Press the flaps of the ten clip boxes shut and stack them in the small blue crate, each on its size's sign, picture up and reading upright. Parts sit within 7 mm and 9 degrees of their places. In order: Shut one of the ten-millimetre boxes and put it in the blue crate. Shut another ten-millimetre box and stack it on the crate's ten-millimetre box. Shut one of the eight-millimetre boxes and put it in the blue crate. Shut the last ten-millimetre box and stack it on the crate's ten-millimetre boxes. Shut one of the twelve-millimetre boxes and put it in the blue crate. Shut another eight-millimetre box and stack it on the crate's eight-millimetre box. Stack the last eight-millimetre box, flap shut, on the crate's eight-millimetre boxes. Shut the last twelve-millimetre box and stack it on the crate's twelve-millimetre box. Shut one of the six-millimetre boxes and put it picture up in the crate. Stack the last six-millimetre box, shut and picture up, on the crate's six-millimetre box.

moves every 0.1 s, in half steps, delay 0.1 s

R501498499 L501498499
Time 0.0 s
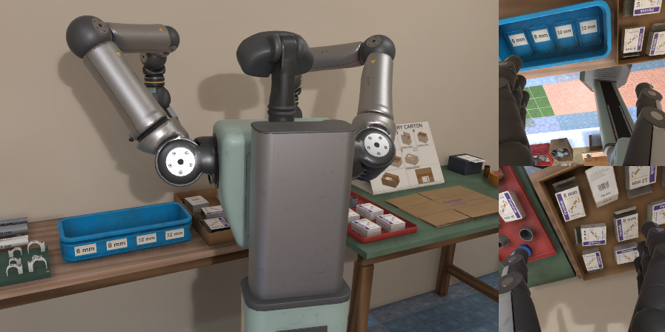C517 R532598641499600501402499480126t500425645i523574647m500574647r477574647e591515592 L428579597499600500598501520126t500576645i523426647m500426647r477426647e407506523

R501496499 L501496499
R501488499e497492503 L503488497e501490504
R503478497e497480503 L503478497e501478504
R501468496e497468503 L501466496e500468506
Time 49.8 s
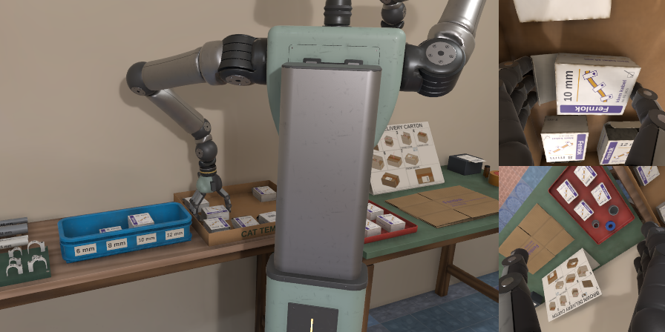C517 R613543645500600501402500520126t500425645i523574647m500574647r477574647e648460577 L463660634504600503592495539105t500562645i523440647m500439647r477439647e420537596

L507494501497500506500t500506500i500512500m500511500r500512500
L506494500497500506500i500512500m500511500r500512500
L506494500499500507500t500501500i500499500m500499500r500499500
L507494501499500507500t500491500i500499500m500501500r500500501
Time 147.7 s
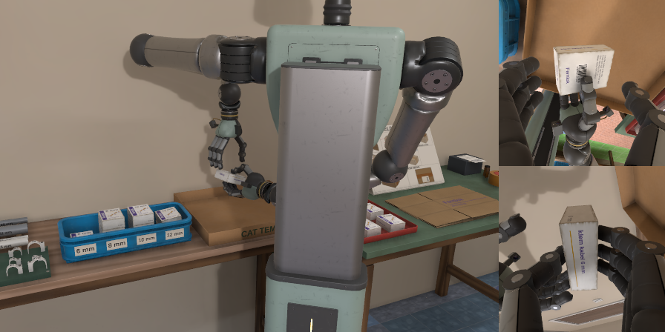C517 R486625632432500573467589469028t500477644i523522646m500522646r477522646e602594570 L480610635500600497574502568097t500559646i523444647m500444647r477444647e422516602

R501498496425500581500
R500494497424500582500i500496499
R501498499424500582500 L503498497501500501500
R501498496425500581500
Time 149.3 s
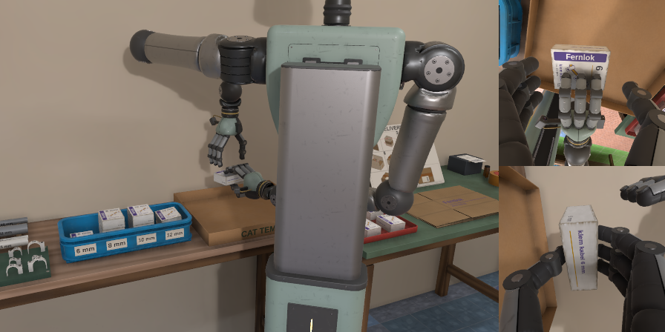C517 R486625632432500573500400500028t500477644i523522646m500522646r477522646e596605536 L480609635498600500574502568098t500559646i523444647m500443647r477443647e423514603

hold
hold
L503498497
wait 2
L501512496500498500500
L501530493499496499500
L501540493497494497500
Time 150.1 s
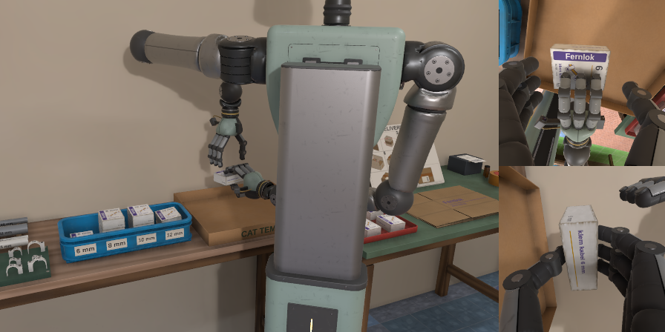C517 R486625632432500573500400500028t500477644i523522646m500522646r477522646e596605536 L480610634498600500573502568098t500559646i523444647m500443647r477443647e423515603

L501544496t500498500i500501500m500501500r500501500
L501540496t500494500i500504500m500504500r500504500
L503532494t500491500i500508500m500508500r500508500
L503516497t500489500i500511500m500511500r500511500
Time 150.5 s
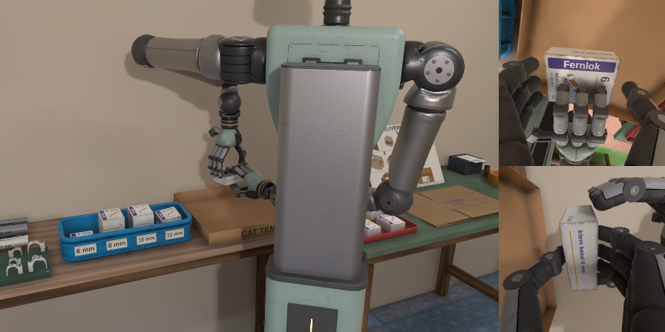C517 R486625632432500573500400500028t500477644i523522646m500522646r477522646e596605536 L480620634499600498571502570096t500558646i523445647m500444647r477444647e423518604

Li500504500m500504500r500504500
R501498496 Li500499500m500504500r500499500
Lt500504500i500501500m500501500r500501500
Lt500501500i500504500m500503500r500504500
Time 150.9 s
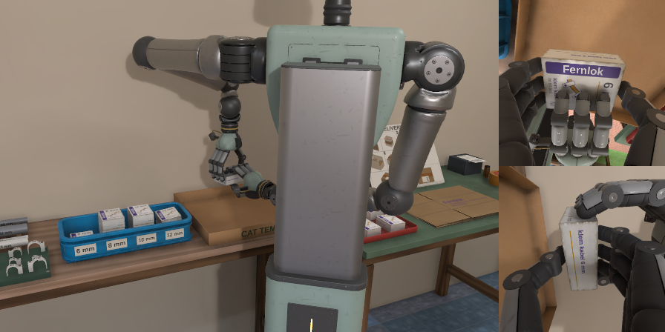C517 R486625632432500573500400500028t500477644i523522646m500522646r477522646e596605536 L480622634499600498571502570082t500550646i523450647m500451647r477450647e424519604

Ri500495498m500497500r500497500 Lt500497500i500506500m500505500r500506500
Lt500495500r500505500
Rt500505499i500496499m500498500r500498500 Lt500492500i500507500m500507500r500507500
Rt500502500i500499500m500499500r500499500
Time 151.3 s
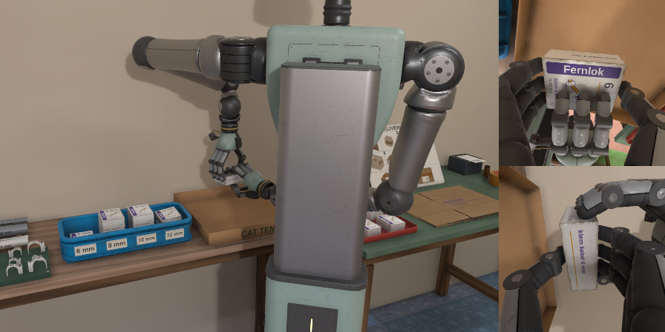C517 R486625632432500573500400500028t500477644i523522646m500522646r477522646e596605536 L480622634499600498571502570081t500551646i523452647m500452647r477452647e424519604

R503498494t500499500i500501500m500500499r500500499
Ri500501500m500501500r500501500 Lt500494500
R503498494t500499500i500501500
R510498487i500501500m500502500r500502500 Lm500505500
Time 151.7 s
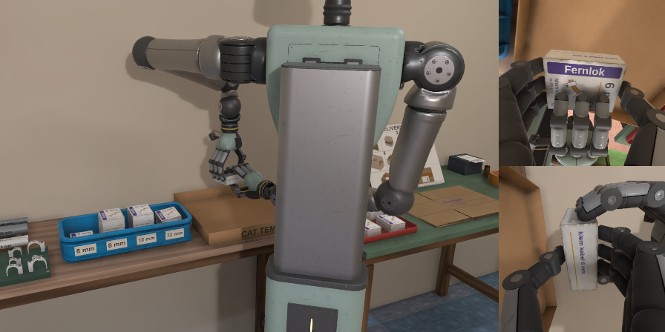C517 R486625631432500573500400500030t500475645i523524646m500523646r477523646e597605536 L480622634499600498572502570080t500551646i523453647m500453647r477453647e424519604

R521498476t500497500i500503500m500503500r500503500 L499498499t500493500
R540498455t500493500i500507500m500507500r500507500e545506471 L485498505500498500500i500504500m500504500r500504500
R560498435t500491500i500508500m500508500r500508500 L465498508500496500500
R569496428r500507500 L437500484500488500500
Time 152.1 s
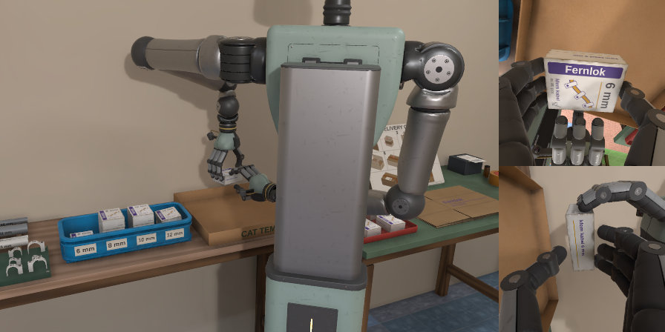C517 R493625624432500573500400500038t500471645i523528647m500528646r477527647e602606532 L477622635499600498571502571080t500551645i523454647m500454647r477453647e423519603

R565498427i500504500m500504500 L413502458500478500500
R550498443 L400502440501468501500
R533498460 L394502434501462501500
R518498481 L396504433501456501500
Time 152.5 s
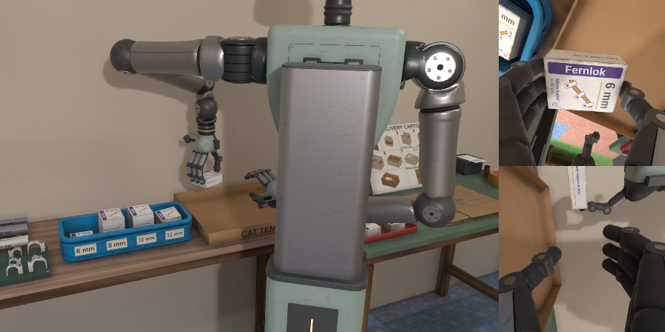C517 R505625611432500573500400500049t500466645i523533647m500532646r477532647e617605520 L458623625500600498556502583080t500551645i523454647m500454647r477453647e413521585

L398504435500454500500
L397504434500452500500
L400504434501450501500
L397504431500448503500e501486395
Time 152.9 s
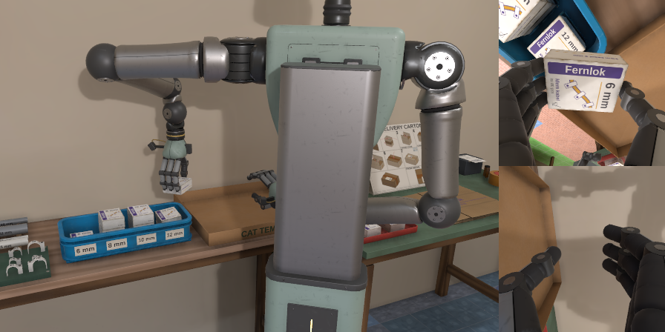C517 R506625610432500573500400500049t500466645i523533647m500533646r477533647e619605518 L435624610500600499523501597080t500551645i523454647m500454647r477453647e406523556

L398504432499450501500
L398502435499452501500
L397502434501454501500
L396504433501458501500e516496432
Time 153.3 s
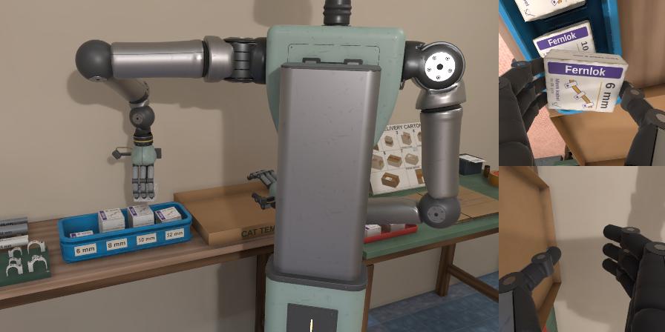C517 R506625610432500573500400500049t500466645i523533647m500533646r477533647e619605518 L412625595500600498485502599080t500551645i523454647m500454647r477453647e407520535

L397504434499462501500e515502450
L401508438499468501500e509500464
L407510444500476503500e507500476
L429512459501486501500
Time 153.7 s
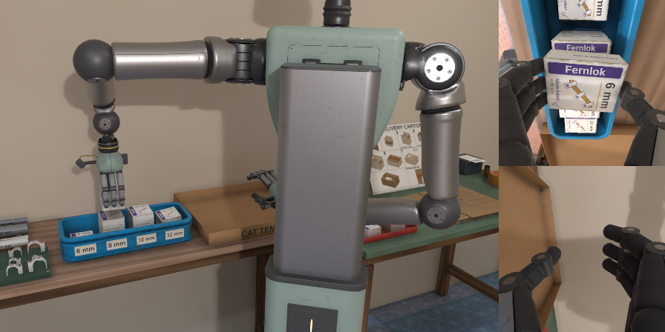C517 R506625610432500573500400500049t500466645i523533647m500533646r477533647e619605518 L390627580500600498459502591080t500551645i523454647m500454647r477453647e411519523

L457514475
L480510489
hold
hold
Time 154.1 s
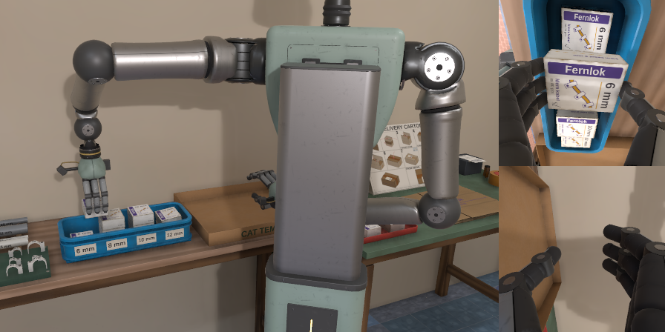C517 R506625610432500573500400500049t500466645i523533647m500533646r477533647e619605518 L381630575500600499456501590080t500551645i523454647m500454647r477453647e411519521

hold
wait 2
L503498500
L503498503
hold
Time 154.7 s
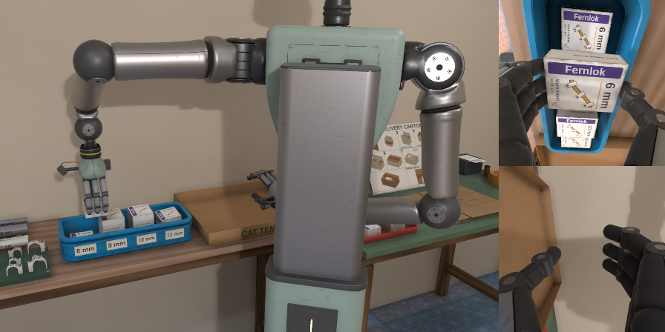C517 R506625610432500573500400500049t500466645i523533647m500533646r477533647e619605518 L381630575500600499456501590080t500551645i523454647m500454647r477453647e411519521

hold
hold
L490500493
L476504485
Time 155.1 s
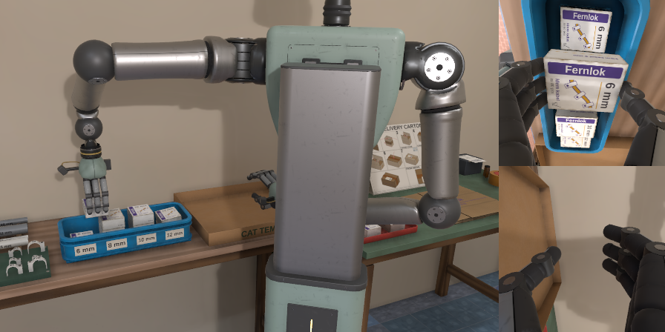C517 R506625610432500573500400500049t500466645i523533647m500533646r477533647e619605518 L381630575500600499456501590080t500551645i523454647m500454647r477453647e411519522

L460516478500500503500
L453528477e496516513
Re497498503 L466548484500498503500e495528517
L487562493e493534524
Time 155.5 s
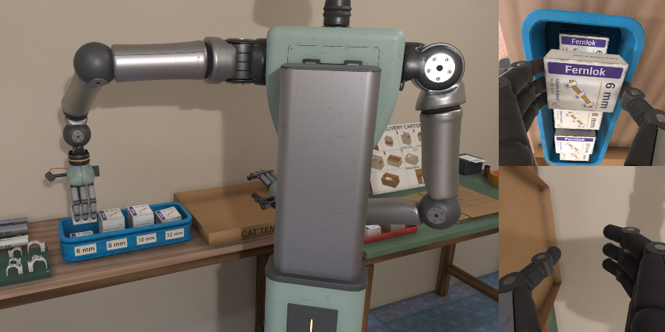C517 R506625610432500573500400500049t500466645i523533647m500533646r477533647e619605518 L372635571499600499456500590080t500551645i523454647m500454647r477453647e410520523

L499558499
L503546500t500494500i500503500m500503500r500503500
L504532499t500498500i500501500m500501500r500501500
L501518499t500501500i500499500m500499500r500499500
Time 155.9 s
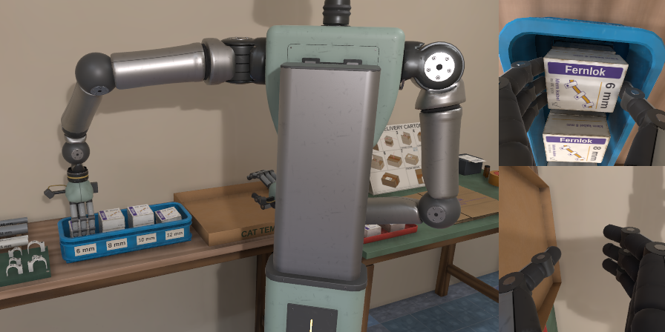C517 R506625610432500573500400500049t500466645i523533647m500533646r477533647e619605518 L372648570498600499455500589080t500552645i523454647m500454647r477453647e409526528

L501506499
Lt500501500i500499500m500499500r500499500
Lt500501500i500499500m500499500r500499500
Lt500503500i500497500m500497500r500497500
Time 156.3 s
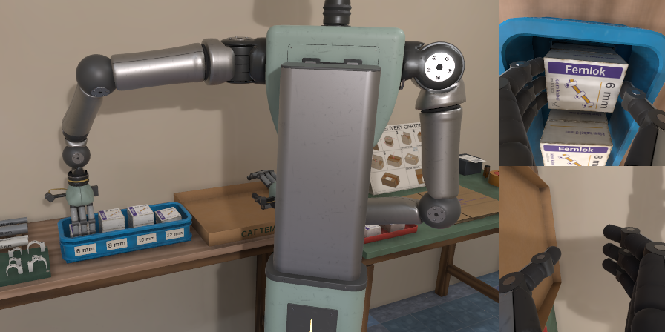C517 R506625610432500573500400500049t500466645i523533647m500533646r477533647e619605518 L372649570498600499455500589083t500553645i523453647m500452647r477452647e409528529

hold
Lt500502500
L501494499t500499500i500498500m500498500r500498500
L501478499
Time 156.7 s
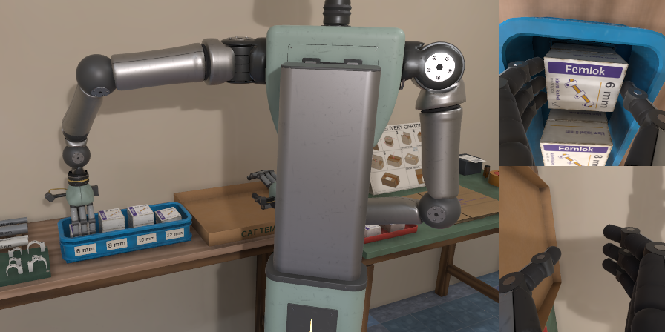C517 R506625610432500573500400500049t500466645i523533647m500533646r477533647e619605518 L372649570498600499455500589088t500555645i523450647m500450647r477450647e409528529

L503456500
L503424497e505472472
L507404487t500501500i500498500m500498500r500498500
L525420451t500504500i500494500m500495500r500495500
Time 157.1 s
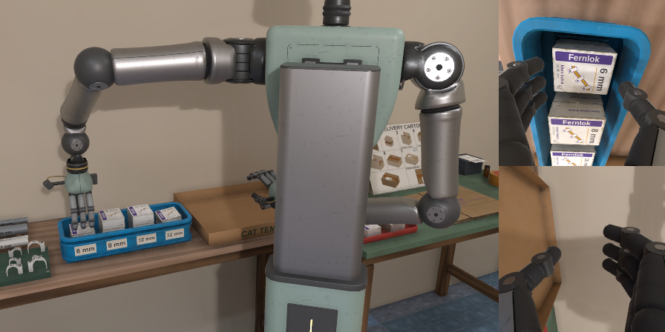C517 R506625610432500573500400500049t500466645i523533647m500533646r477533647e619605518 L371637570498600499455500589088t500554645i523449647m500449647r477449647e410523525

L542446416t500507500i500491500m500491500r500492500
L552470394t500510500i500489500m500490500r500490500
L555486392e544440431
L552492400500500497500e536418460
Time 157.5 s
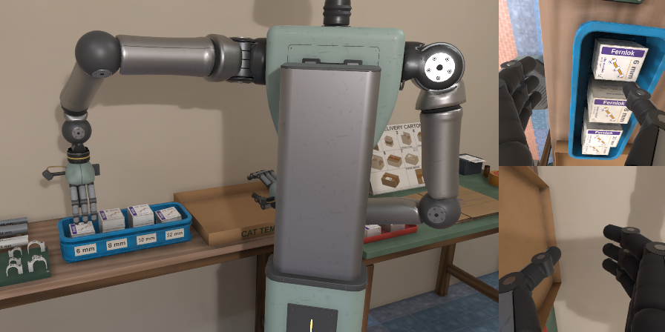C517 R506625609432500573500400500049t500466645i523533647m500533646r477533647e619605518 L381627552497600499455500589104t500561646i523439647m500440647r477440647e418514508

L544492414e527420484
L533494440e518440495
L521496464e509460506
L510498484e502480507
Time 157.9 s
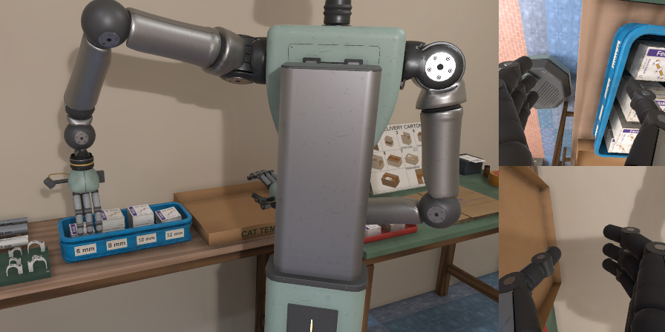C517 R506625609432500573500400500049t500466645i523533647m500533646r477533647e619605519 L389625536498600499455500589109t500564645i523437647m500438647r477438647e424497502

L504498496
hold
hold
hold
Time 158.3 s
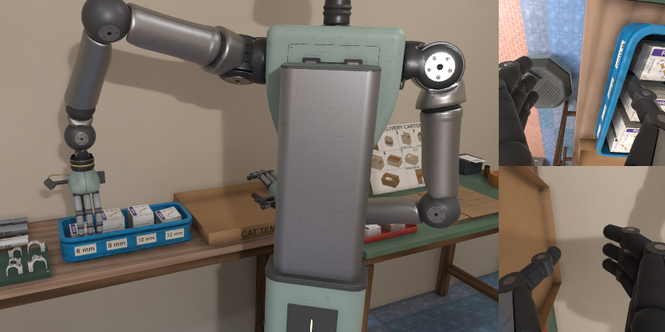C517 R506625609432500573500400500049t500466645i523533647m500533646r477533647e619605519 L389625535498600499455500589110t500565645i523437647m500438647r477438647e424495503

hold
hold
hold
hold
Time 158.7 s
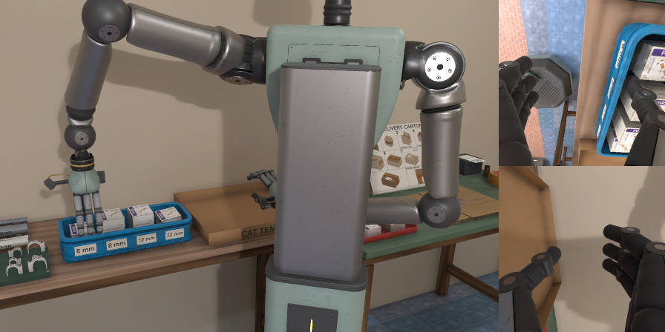C517 R506625609432500573500400500049t500466645i523533647m500533646r477533647e619605519 L389625535498600499455500589110t500565645i523437647m500438647r477438647e424495503

hold
hold
hold
hold
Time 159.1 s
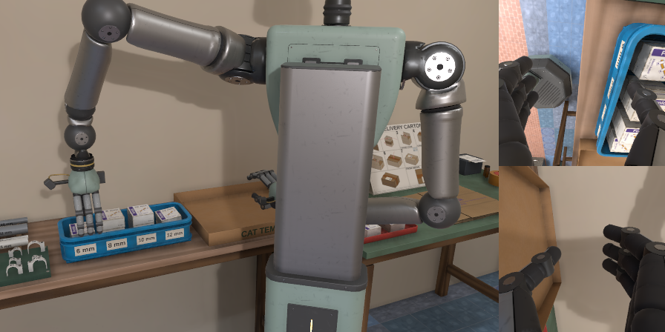C517 R506625609432500573500400500049t500466645i523533647m500533646r477533647e619605519 L389625535498600499455500589110t500565645i523437647m500438647r477438647e424495503

done
